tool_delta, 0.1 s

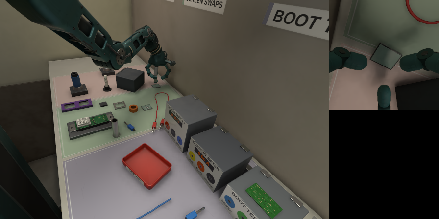R -10 428 823, 0 100 0, -91 0 -40, 45, tips 0 -32 138, 26 15 136, -26 15 136. Base. Camera 468, 4 61 79, 100 -7 0

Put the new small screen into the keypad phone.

R500499518500500501501t500501499i501501501m499501500 B500500500
